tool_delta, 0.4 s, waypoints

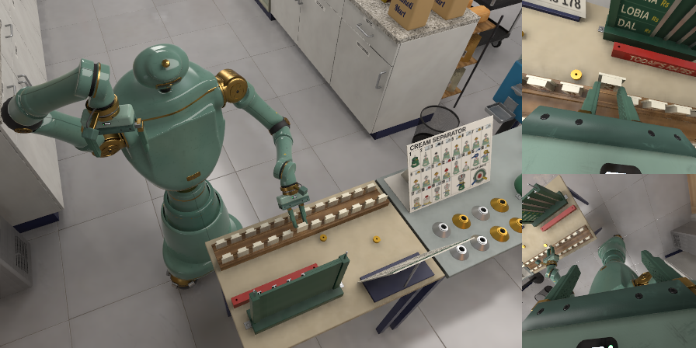R -353 732 641, 2 100 -5, -99 2 -13, 110. L 143 1266 738, 28 70 -66, -92 0 -39, 31. Base. Camera 1364, 0 79 61, 100 0 0

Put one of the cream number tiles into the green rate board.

R501500500 L632557490500500500489 B500500500
